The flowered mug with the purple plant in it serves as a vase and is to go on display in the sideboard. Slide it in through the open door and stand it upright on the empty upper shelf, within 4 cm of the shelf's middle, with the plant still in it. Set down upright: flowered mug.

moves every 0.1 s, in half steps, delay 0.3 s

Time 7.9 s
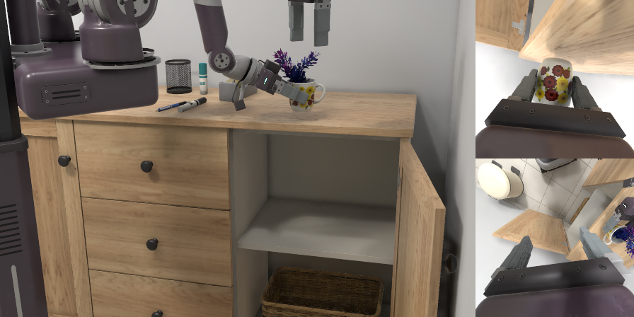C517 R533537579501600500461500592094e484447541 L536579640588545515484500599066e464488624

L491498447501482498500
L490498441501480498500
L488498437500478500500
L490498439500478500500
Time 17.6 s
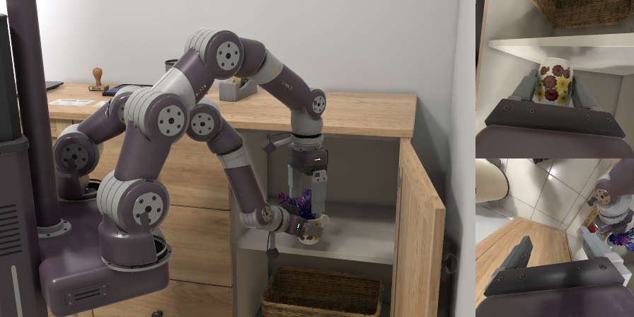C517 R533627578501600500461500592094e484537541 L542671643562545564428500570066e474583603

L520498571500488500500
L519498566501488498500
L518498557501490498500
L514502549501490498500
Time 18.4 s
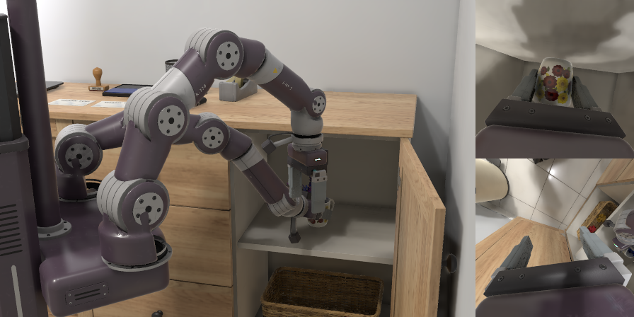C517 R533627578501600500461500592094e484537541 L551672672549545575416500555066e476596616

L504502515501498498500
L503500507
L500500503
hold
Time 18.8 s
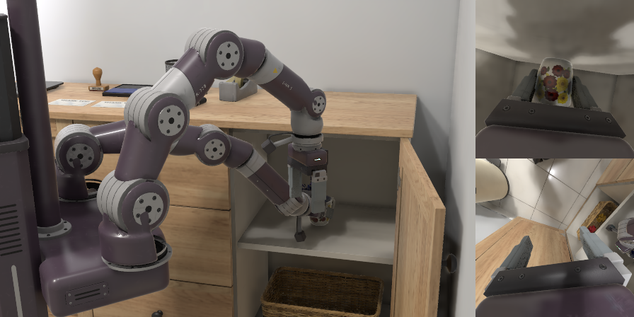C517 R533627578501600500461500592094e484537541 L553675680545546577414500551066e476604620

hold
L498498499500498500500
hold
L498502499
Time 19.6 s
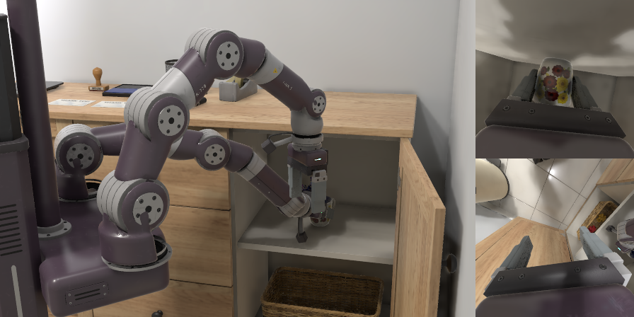C517 R533627578501600500461500592094e484537541 L554676681544545577413500550066e476607620

L498504499
L498496499
hold
hold
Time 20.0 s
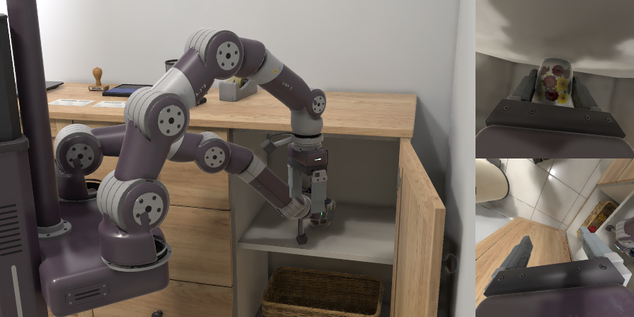C517 R533627578501600500461500592094e484537541 L554677681544545578413500550066e476608620

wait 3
L498498499500500500508
L498500499500500500510
hold
hold
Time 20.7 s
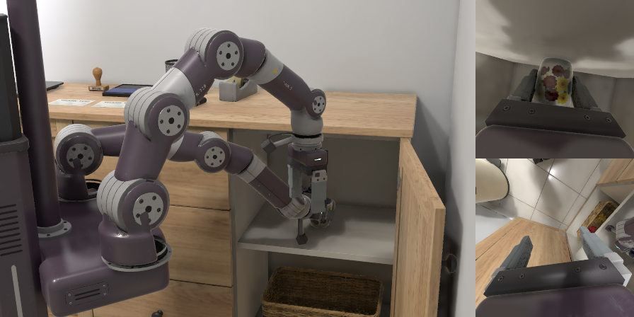C517 R533627578501600500461500592094e484537541 L554677681544545577413500550066e476608620

hold
hold
L500498500500500500494
hold
hold
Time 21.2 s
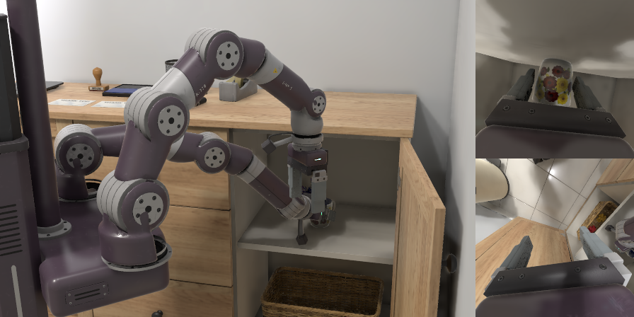C517 R533627578501600500461500592094e484537541 L554678681544545577413500550076e476608620

L498496499500500500512
hold
hold
hold
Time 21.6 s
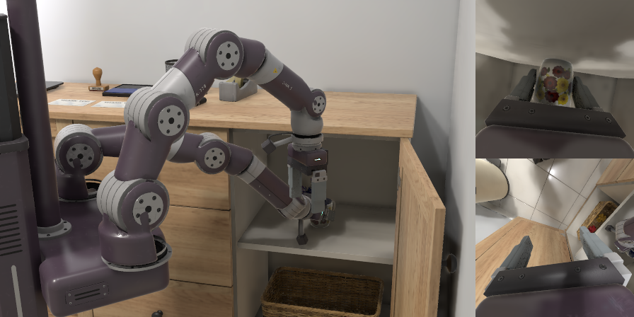C517 R533627578501600500461500592094e484537541 L554678681544545577413500550070e476609620

L497498498501500498512
L491496489
L485494477
L476490461
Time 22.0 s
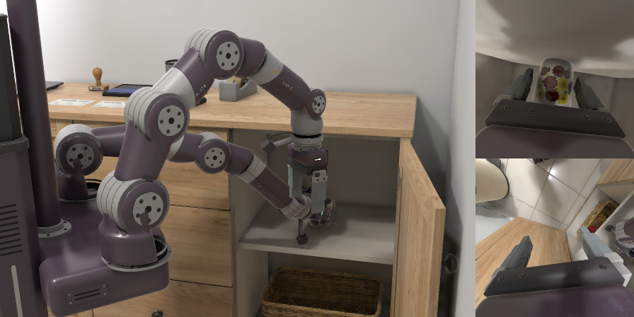C517 R533627578501600500461500592094e484537541 L554677681544545577413500550094e476609620

L470490446499502502500
L468490438
L468490435500504500500
L471490430500508500500
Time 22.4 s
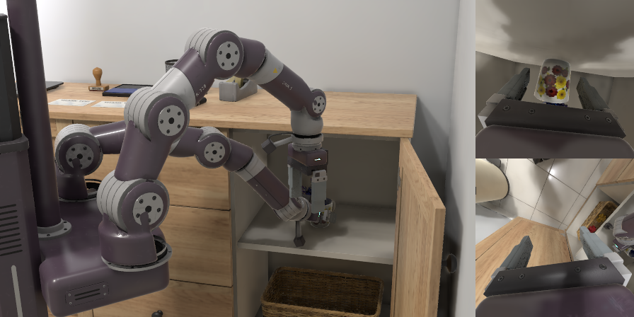C517 R533627578500600500461500592094e484537541 L550676675545545577413500550094e477600616

L475488425500512500500
L478486415500518500500
L479486406499522502500
L479484403499524502500
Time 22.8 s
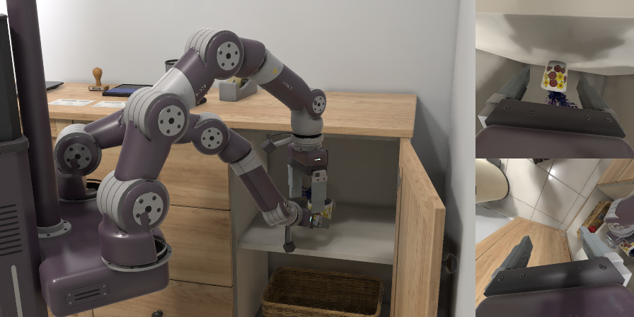C517 R533627578500600500461500592094e484537541 L545675662548545575416500554094e476593610

L479484403500524500500
L479484409500524500500
L481486417500522500500
L487490439500516500500
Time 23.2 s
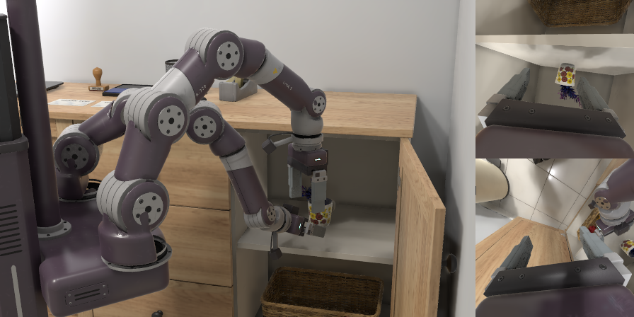C517 R533627578500600500461500592094e484537541 L540672642559545567425500566094e474584601

L492494460500510500500
L497496480
L499498494500502500500
L500498500
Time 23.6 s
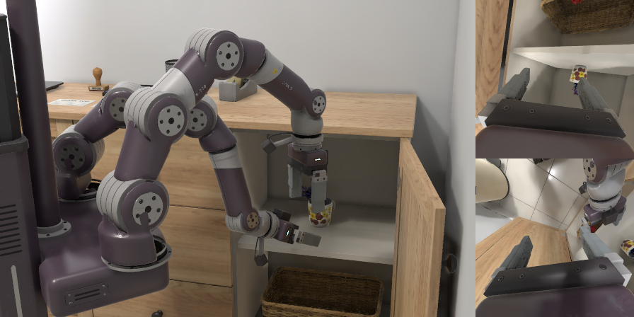C517 R533627578500600500461500592094e484537541 L536669625569545557436500577094e471578593

hold
L498496503500498500494
L498492513497492493500
L497488528493486485494
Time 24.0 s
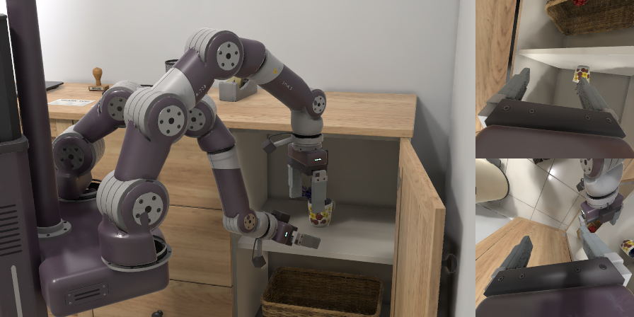C517 R533627578501600500461500592094e484537541 L536669623570545555438500579094e471578592

L499484539488480479500
L498482543488476476494
L496482546489476475500
L496482546489476475500
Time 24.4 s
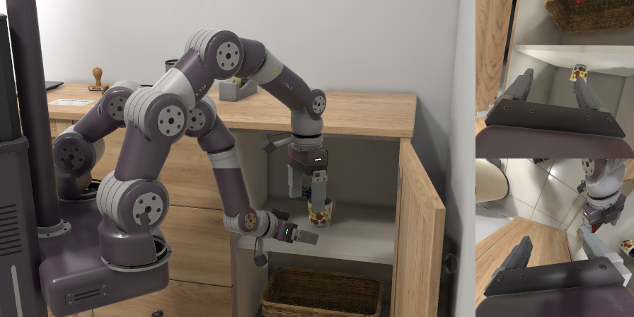C517 R533627578501600500461500592094e484537541 L535667626569543558434505575082e471578593

L496480546488474476500
L496480546488474476500
L496482546489476475500
L496482546489476475500
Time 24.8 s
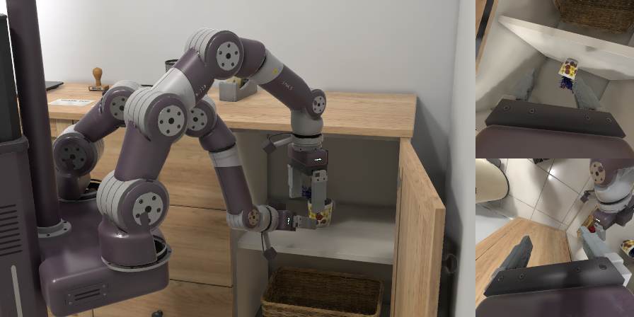C517 R533627578501600500461500592094e484537541 L535664636566536566425525561076e471579597

L494482545489474475500
L496480546489474475500
L496482546488476476500
L494482545486476475500
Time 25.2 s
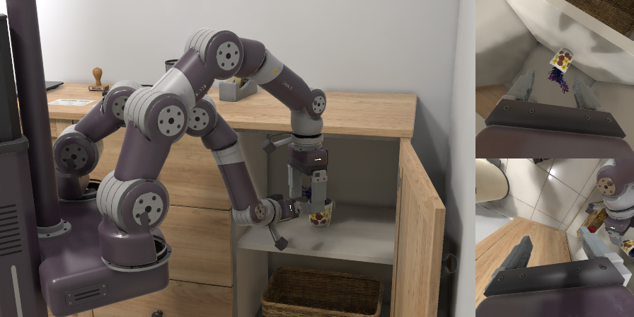C517 R533627578501600500461500592094e484537541 L535660647558531576422547540076e471580601

L494482545487476473500
L496482544489476475500
L496484544488474476500
L494484543489476477500
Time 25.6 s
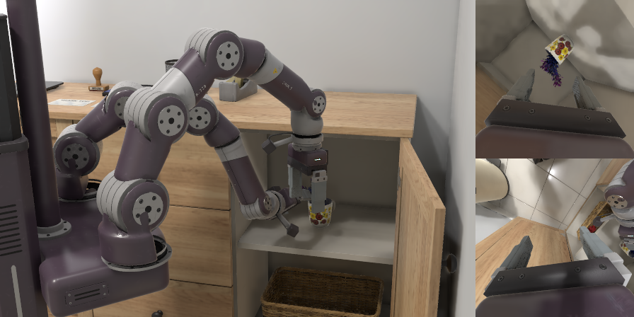C517 R533627578501600500461500592094e484537541 L534657656549529582425563523076e471580605

L494484535491480481500
L496488526493486485500
L498494513496492492500
hold
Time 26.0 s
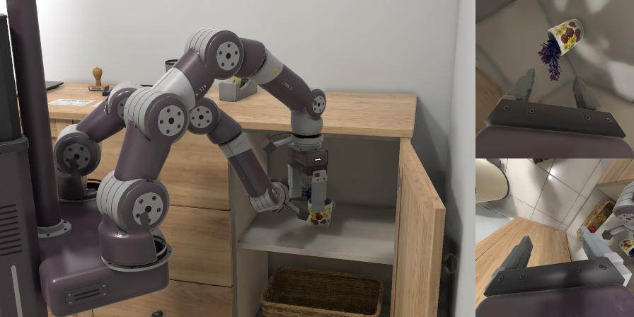C517 R533627578501600500461500592094e484537541 L533654666539529587436577503076e471580608

hold
hold
hold
L503500512
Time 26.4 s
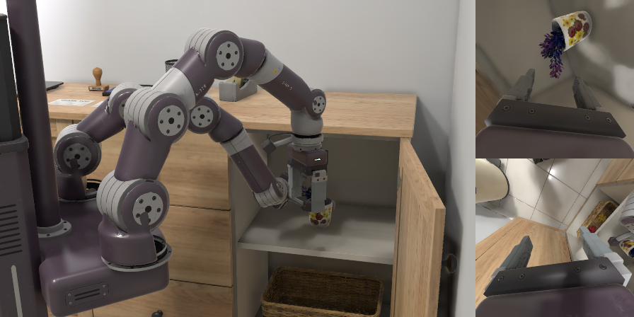C517 R533627578501600500461500592094e484537541 L533652670535530589441581496076e472580610

L508504523
L511510533501500498500
L513512537
L514510539
L513508537
L512508528
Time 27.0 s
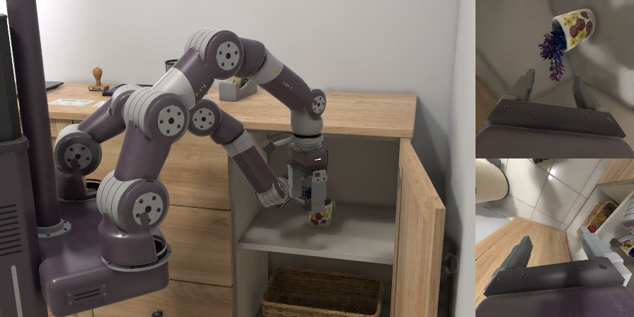C517 R533627578501600500461500592094e484537541 L535654674535529589441581496076e472583612

L508504520
L503500510
hold
hold
